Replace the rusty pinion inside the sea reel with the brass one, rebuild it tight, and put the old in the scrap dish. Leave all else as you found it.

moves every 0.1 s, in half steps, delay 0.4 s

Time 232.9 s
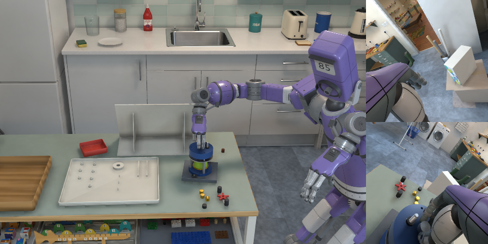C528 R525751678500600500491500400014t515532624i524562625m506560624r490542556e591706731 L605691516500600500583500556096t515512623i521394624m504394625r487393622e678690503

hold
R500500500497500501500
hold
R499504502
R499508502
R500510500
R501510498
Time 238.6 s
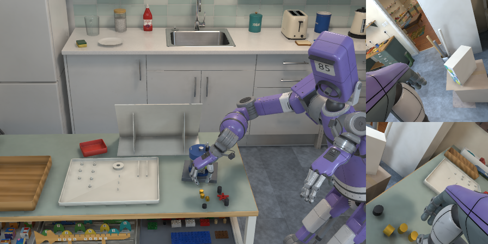C528 R526774639500600500401500483026t515527624i523567625m506568626r490540566e581722713 L605691516500600500583500556096t515512623i521394624m504394625r487393622e678690503

R502550501
R502542501
R500528500500500500500
R500516500
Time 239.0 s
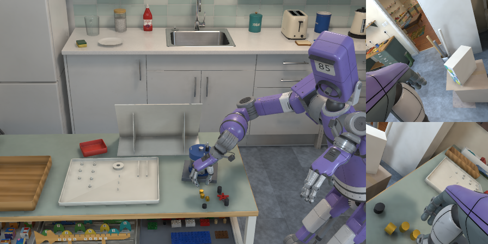C528 R526777639500600500401500483026t515527624i523567625m506568626r490540566e581723713 L605691516500600500583500556096t515512623i521394624m504394625r487393622e678690503

hold
hold
hold
Rt500505500i500495500m500494499
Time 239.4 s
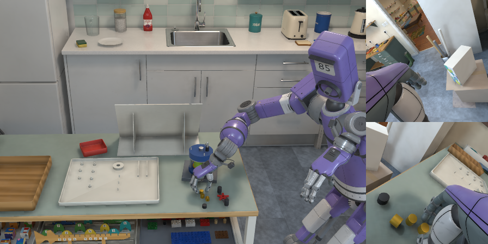C528 R526786639500600500401500483026t515527624i523567625m506568626r490540566e583726712 L605691516500600500583500556096t515512623i521394624m504394625r487393622e678690503

Ri500491500
Ri500496500m500494500
Rt500504500i500495500m500496500
Rt499504500m500496500
Rt499500500i501500500m500499500
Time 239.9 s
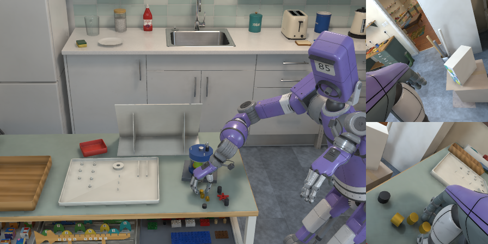C528 R526786639500600500401500483024t515528624i523566625m506567626r490540566e583727712 L605691516500600500583500556096t515512623i521394624m504394625r487393622e678690503

Rt500504498i500499499m500498499r500500499
Rt501509497i499497499m500496498r500500497
Rt501510497i499496499m500495498
Rt501506498i499497499m500496498r500500497
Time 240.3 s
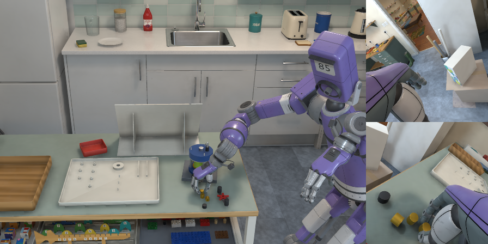C528 R526786639500600500401500483012t515533625i524559626m506560625r490540566e583727712 L605691516500600500583500556096t515512623i521394624m504394625r487393622e678690503

Rt501506498i499496498m500495498r500500497
Rt501507498
Ri499496499r500500497
Rr500501497
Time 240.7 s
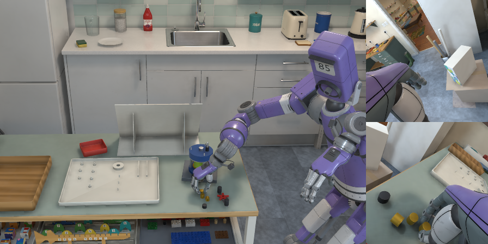C528 R526786639500600500401500483010t515535624i524559625m506560625r490540563e583727712 L605691516500600500583500556096t515512623i521394624m504394625r487393622e678690503

Rt500508498
R500486500500494500500r500501498
R500464500500480500500t500509498r500501498
R497434501500466500500
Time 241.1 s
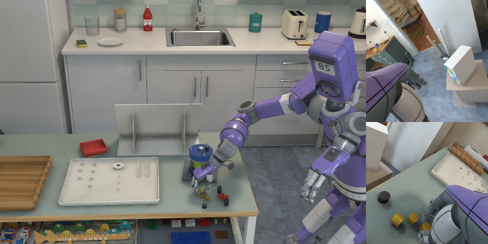C528 R526786639500600500401500483010t516534624i523559624m507559625r490540560e583727712 L605691516500600500583500556096t515512623i521394624m504394625r487393622e678690503

R500412500500452500500t501509497r500501499e495440533
R498392504500442500500t501510497i500495498m499495498r500501499
R497390510501436498500m499494498
R493392523501430498500i499495498
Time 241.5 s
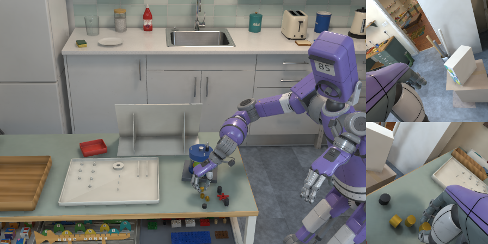C528 R526782639500600500403500474010t515534624i523559625m507559625r490542557e583725713 L605691516500600500583500556096t515512623i521394624m504394625r487393622e678690503

R488396537501426498500
R483412556501426498500
R475432577499430497500
R470452595498432499500
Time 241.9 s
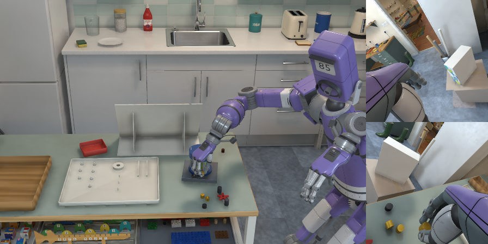C528 R526760640500600501423500437009t515535624i524558625m506559625r490543556e582712720 L605691516500600500583500556096t515512623i521394624m504394625r487393622e677690503

R469468603498436499500
R468482605500436500500
R467494602501438498500
R476512580501446498500
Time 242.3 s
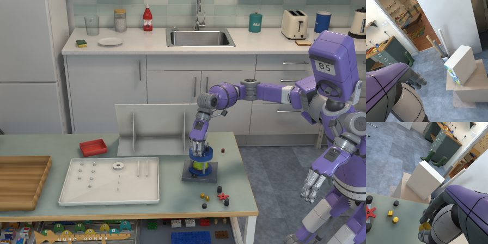C528 R522744653500600501463501407009t515535624i523559625m506559625r490543556e583703725 L605691516500600500583500556096t515512623i521394624m504394625r487393622e677690503

R487530547500456500500
R496536521503470499500
R499522506
hold
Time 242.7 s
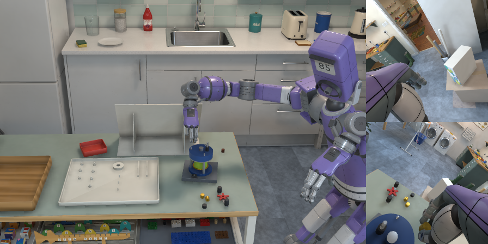C528 R515740674500600499506499400009t515535624i523559625m506559625r490543556e580702721 L605691516500600500583500556096t515512623i521394624m504394625r487393622e678690503

R500500500502500501500
hold
R500506500
R501518503
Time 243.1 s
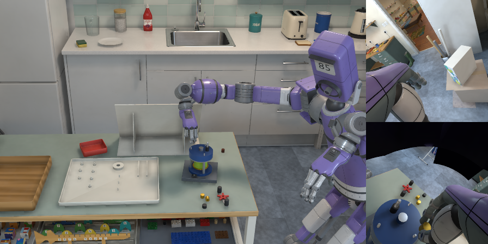C528 R514745679500600500524500403009t515535624i523559625m506559625r490543556e576702715 L605691516500600500583500556096t515512623i521394624m504394625r487393622e678690503

R501528503
R500528504
R499518502
hold
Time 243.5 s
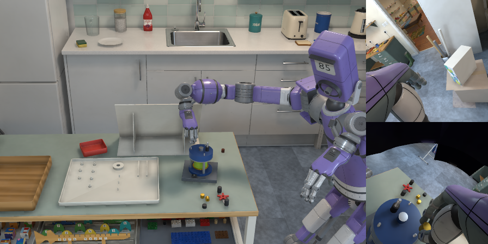C528 R514745679500600500524500403009t515535624i523559625m506559625r490543556e576702715 L605691516500600500583500556096t515512623i521394624m504394625r487393622e678690503

R500502500
hold
hold
R500502500e501494503
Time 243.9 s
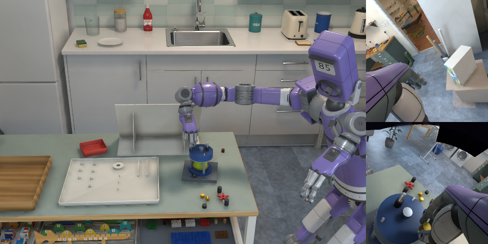C528 R514751679500600500524500403009t515535624i523559625m506559625r490543556e576705715 L605691516500600500583500556096t515512623i521394624m504394625r487393622e678690503

R500506500
R500508500t500510497m500495498
R500508500
hold
R499502497
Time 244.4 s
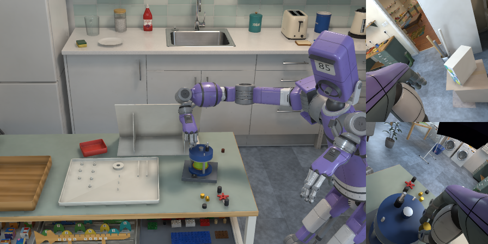C528 R514751679500600500524500403009t515535624i523559625m506559625r490543556e576704715 L605691516500600500583500556096t515512623i521394624m504394625r487393622e678690503

R499504497
R500506500
R501508503
R501508503
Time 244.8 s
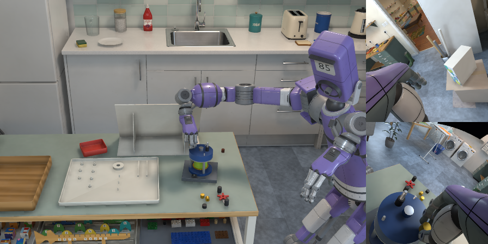C528 R514752679500600500524500403009t515535624i523559625m506559625r490543556e576704715 L605691516500600500583500556096t515512623i521394624m504394625r487393622e678690503

R500506500
hold
hold
R500502500500522500500
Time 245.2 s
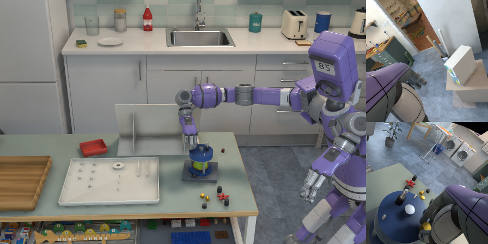C528 R514753679500600500524500403009t515535624i523559625m506559625r490543556e576705714 L605691516500600500583500556096t515512623i521394624m504394625r487393622e678690503

R500504500500548500500
R502502501500568500500
R502502501500580500500
R500502500500584500500e557486564
R500502500499582502500
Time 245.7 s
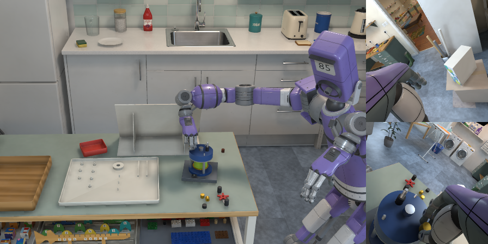C528 R514754679500600500519500402009t515535624i523558624m506558625r490543556e577706716 L605691516500600500583500556096t515512623i521394624m504394625r487393622e678690503

R500502500497554501500
hold
hold
hold
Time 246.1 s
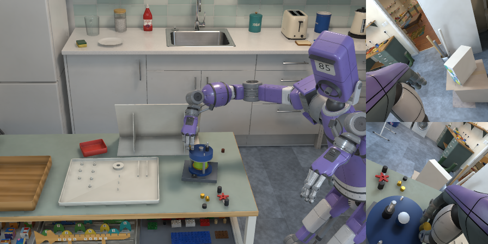C528 R515754679500600501467501406009t514535624i523558624m506559625r490543556e588705729 L605691516500600500583500556096t515512623i521394624m504394625r487393622e678690503

Rt501507498i500497499m500496498
R499504502502500501500t500503500i500499500m500499500
R499502502t500499500i500501500m500501500
R500500500t500499500i500502500
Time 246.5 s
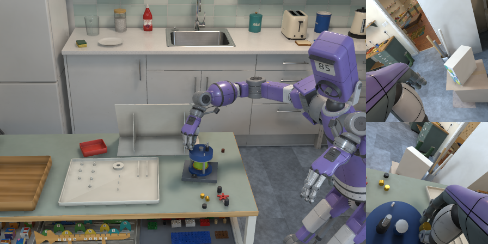C528 R515754679500600500445500416009t514535624i523558624m506559625r490543556e591704733 L605691516500600500583500556096t515512623i521394624m504394625r487393622e678690503

R505500494t500498500i500502500m500502500
R513500488t500498500i500503500m500503500
R527500496t500496500m500504500
R529500513m500503499
R498500530t500498500
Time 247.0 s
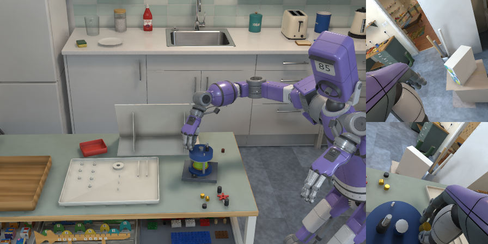C528 R515754679500600500445500416012t514533624i524560625m506560625r490543556e592704733 L605691516500600500583500556096t515512623i521394624m504394625r487393622e678690503

R461500537m500496499
R453500514m499491498
R468500488m499491498
R505502469i498493498m500498499
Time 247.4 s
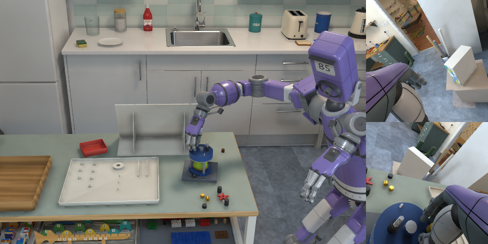C528 R519754679499600500446500416022t514529624i524563625m506570626r490543556e594703735 L605691516500600500583500556096t515512623i521394624m504394625r487393622e678690503

R536500469i499497499m500501500r500500501
R546500489t501500500i500501501m501503501r500499505
R532500516t501500500
R491500536i500503501r500498506
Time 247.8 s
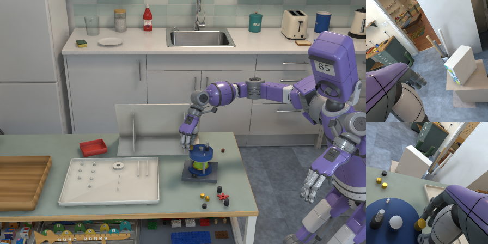C528 R512754680500600500445500416020t514529624i524564625m505563625r490543556e590704732 L605691516500600500583500556096t515512623i521394624m504394625r487393622e678690503

R457502541e480496486
R451502518m499493498r500499503e471504474
R469500487m499493497e474506476
R506502465i499494499m500498499e494502495
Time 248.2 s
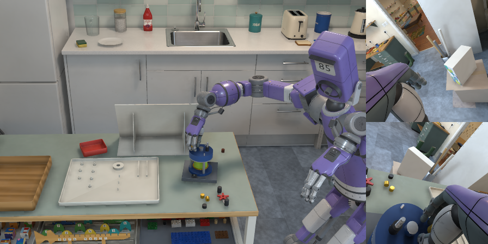C528 R519754678499600501445500416022t514529624i524564625m506567626r490542560e595703736 L605691516500600500583500556096t515512623i521394624m504394625r487393622e678690503

R535500466i500498499m500501500
R545498491r500500501
R533498519i500501500
R492502538r500500502
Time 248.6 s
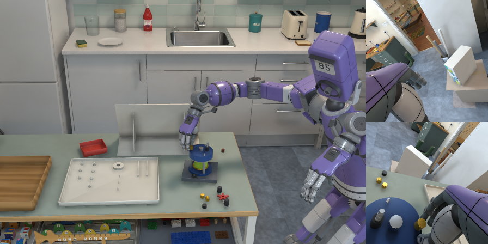C528 R512754680500600500445500416022t514528624i524566626m506565625r490541564e590704732 L605691516500600500583500556096t515512623i521394624m504394625r487393622e677690503

R455502540
R452504516m499493499
R470502485m499493499
R507502468i499495499m500498500
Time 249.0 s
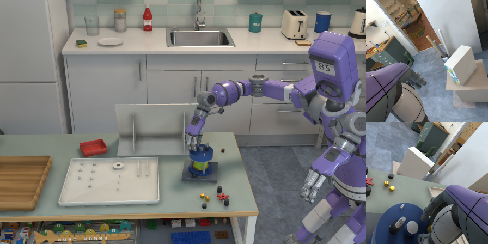C528 R519754678499600501445500416023t514528624i524565625m506567625r490541564e595702736 L605691516500600500583500556096t515512623i521394624m504394625r487393622e678690503

R535498466
R545500491i500499500m500501500
R532500516i500501500m500501500
R493502537i500501500
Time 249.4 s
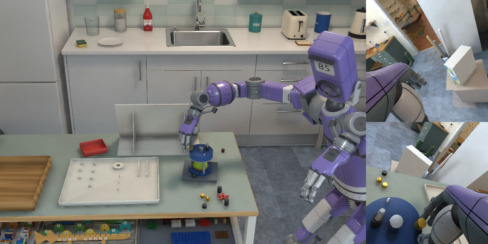C528 R512755681500600500446500416023t514528624i524567625m506565625r490541566e590704732 L605691516500600500583500556096t515512623i521394624m504394625r487393622e678690503

R455500540
R451502518
R471502486m500494498
R508502466i499495499m500499499
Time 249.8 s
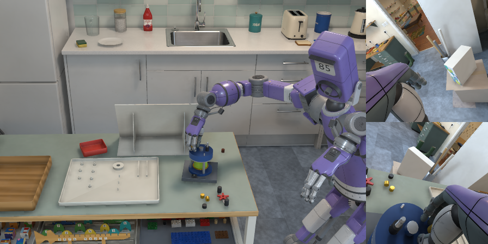C528 R519754678499600501445500416023t514528624i524565625m506567626r490541566e595703736 L605691516500600500583500556096t515512623i521394624m504394625r487393622e678690503

R535500466e513490513
R544500493i500499500m500501500
R531500518t501500500
R493500537m500500501
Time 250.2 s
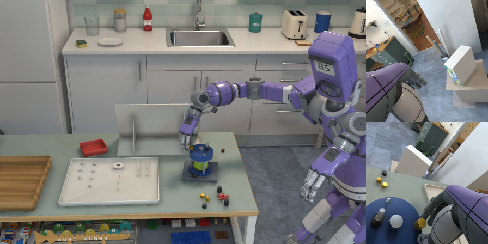C528 R512755680500600500445500416023t514528624i524566625m506565625r490541566e590704732 L605691516500600500583500556096t515512623i521394624m504394625r487393622e678690503

R456500538i500501500
R452502516m499493499
R469504487i499498500m499493498
R505502467i499495499m500499499
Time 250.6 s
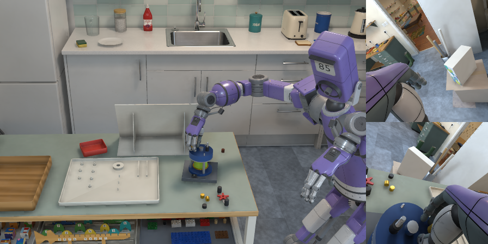C528 R519754678499600501445500416023t515528624i524565625m507567625r490541566e595702736 L605691516500600500583500556096t515512623i521394624m504394625r487393622e678690503

R535500466
R545500491i500499500
R534500517i500501500
R493500537
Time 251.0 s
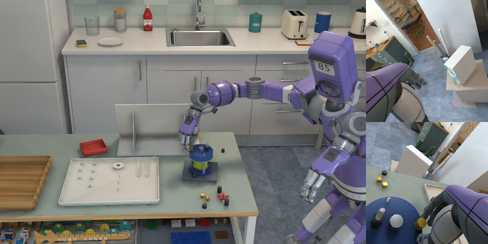C528 R512755681500600500446500416023t515528624i524567625m506565625r490541566e590704732 L605691516500600500583500556096t515512623i521394624m504394625r487393622e678690503

R456500538
R449502517m499493499
R468502488m499493499
R497500479i499495500m500499500
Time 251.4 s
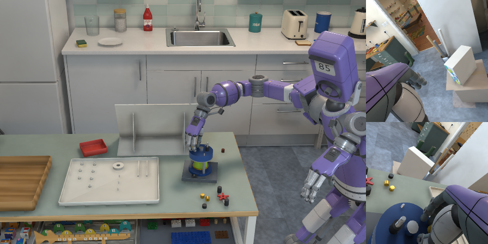C528 R520754679499600500446500416025t515528624i524565625m507569626r490541566e595703736 L605691516500600500583500556096t515512623i521394624m504394625r487393622e678690503

R516496486
R518498496i500499500
Re504492504
hold
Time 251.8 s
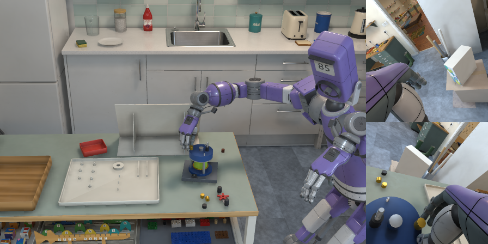C528 R512755680500600500446500416023t515528624i524567625m506565625r490541566e590704732 L605691516500600500583500556096t515512623i521394624m504394625r487393622e678690503

hold
R506500492
R513498488498500499500
R525498499
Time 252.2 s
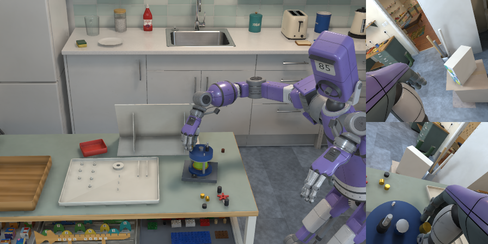C528 R515754679500600501445500416022t515528624i524565625m507566625r490541566e591704733 L605691516500600500583500556096t515512623i521394624m504394625r487393622e678690503

R529498514
R498500530
R460502536
R453502514m499493498
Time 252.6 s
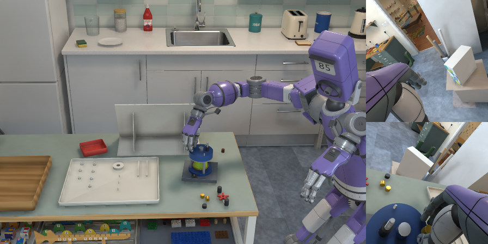C528 R516754678500600500445500416023t515528624i524565625m507566625r490541566e592703733 L605691516500600500583500556096t515512623i521394624m504394625r487393622e678690503

R469500487m499493498
R507500468i498496499m500499499
R538500465i499499500
R545500491m500501500
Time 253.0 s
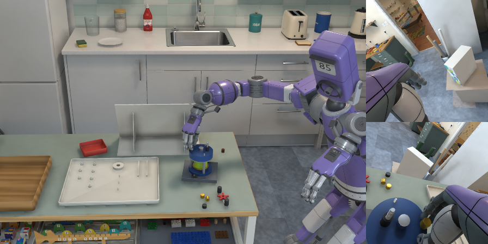C528 R514754682500600499446500416026t515528624i525570626m507568626r490541566e593703734 L605691515500600500583500556096t515512623i521394624m504394625r487393622e678690503

R532500516m500501501
R490500538
R458502539
R452502516m499493498
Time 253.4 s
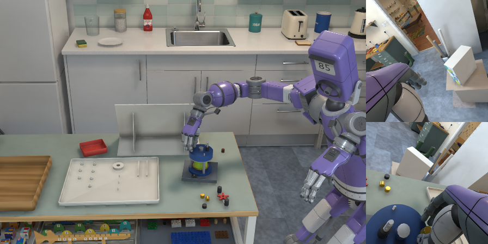C528 R517754677500600500445500416023t515528624i523566625m507565625r490541566e592704733 L605691516500600500583500556096t515512623i521394624m504394625r487393622e677690503

R471500487m499494498e473502478
R507500468i499495499m500499499e493494496
R536500464i500499500
R545500491
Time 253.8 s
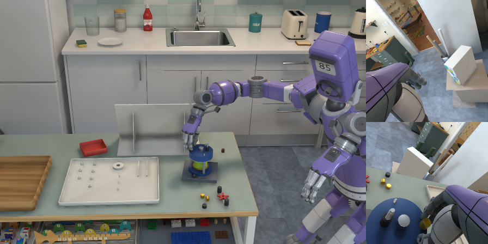C528 R516754681500600499446499416027t515528624i524568626m507570627r490541566e593703734 L605691516500600500583500556096t515512623i521394624m504394625r487393622e678690503

R532500516m500500501
R492500538
R456500538
R452502516
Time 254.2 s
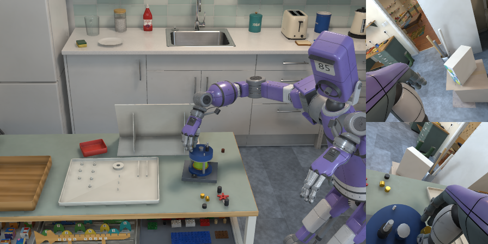C528 R515754677500600500445500416022t515528624i523565625m506565625r490541566e591703733 L605691516500600500583500556096t515512623i521394624m504394625r487393622e678690503

R471502486m499494498
R507502468i499495499m500499499
R535500466i500499500
R545500491m500501500
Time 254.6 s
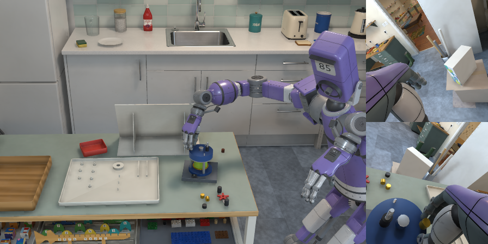C528 R514754682500600499446499416026t515528624i525570626m507568626r490541566e593703734 L605691515500600500583500556096t515512623i521394624m504394625r487393622e678690503

R531500518
R492500538
R456500538
R453502514m499493498
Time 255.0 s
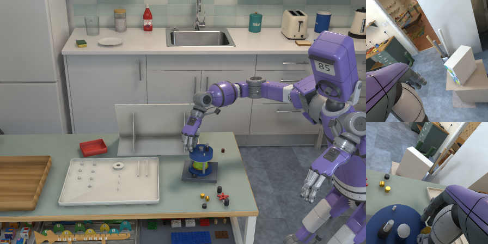C528 R517754677500600500445500416023t515528624i524565626m506565625r490541566e591704733 L605691516500600500583500556096t515512623i521394624m504394625r487393622e678690503

R471502486i499497499m500494498
R507500468i499495499m500499500e493492496
R538498465i500499499e513490513
R545498491e528488525
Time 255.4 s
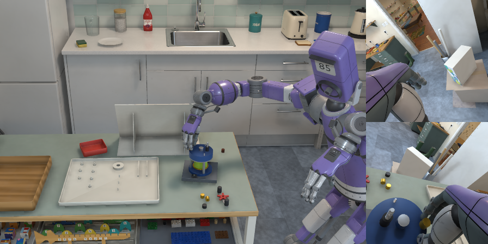C528 R514754682500600499446500416026t515528624i525570627m506568626r490541566e593703734 L605691516500600500583500556096t515512623i521394624m504394625r487393622e678690503

R532502516
R490502538
R456502538
R451502518m499494498
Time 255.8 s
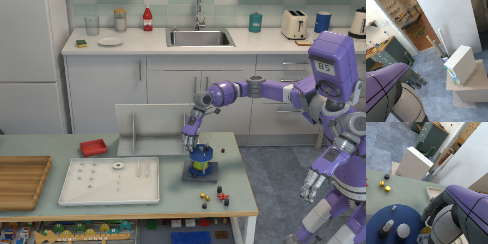C528 R515754677500600500445500416022t515528624i524565625m506565625r490541566e591703733 L605691516500600500583500556096t515512623i521394624m504394625r487393622e678690503

R471500486i499497500m499494498
R507500468i498495500m500499500
R536498464i499499500
R545500491
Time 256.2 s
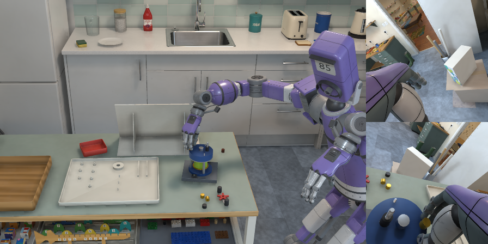C528 R516754681500600499446500416026t515528624i525568625m507570626r490541566e593703734 L605691516500600500583500556096t515512623i521394624m504394625r487393622e678690503

R534500517
R492500538
R455500540
R449502517m499493498
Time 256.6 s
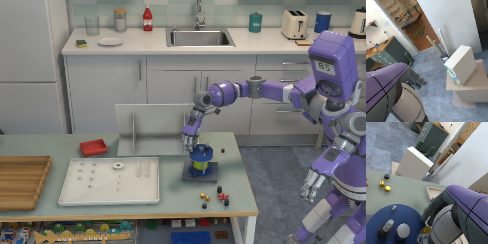C528 R515754677500600500445500416023t515528624i523565626m506565625r490541566e591703733 L605691516500600500583500556096t515512623i521394624m504394625r487393622e677690503

R469502487m499493498
R508500466i499495499m500499499
R538498465
R544500493m500501500
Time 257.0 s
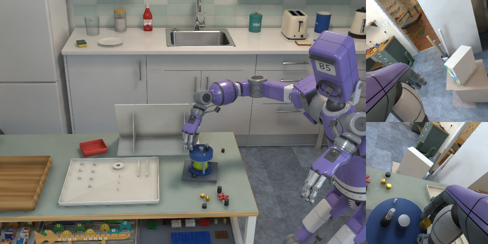C528 R516754681500600499446500416027t515528624i524568626m507571627r490541566e593703734 L605691516500600500583500556096t515512623i521394624m504394625r487393622e678690503

R530502520i501500500
R490500538
R456500538e479496485
R453502514m499493498e470500476
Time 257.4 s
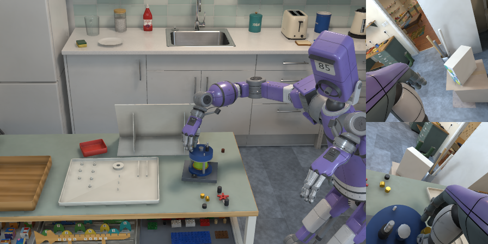C528 R517754676500600500445500416023t515528624i523565625m506565625r490541566e592704733 L605691516500600500583500556096t515512623i521394624m504394625r487393622e677690503

R470500489i498498500m500494499
R496498480i498495499m500499500
R516494486i499499500
R518496496
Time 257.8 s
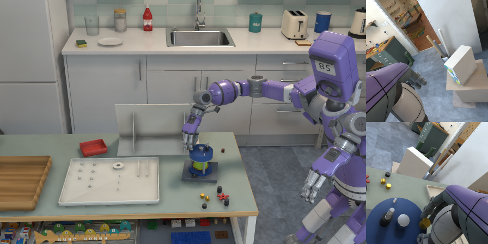C528 R514754682500600499446500416026t515528624i526570626m506568625r490541566e593703734 L605691516500600500583500556096t515512623i521394624m504394625r487393622e678690503

hold
hold
hold
R505504489
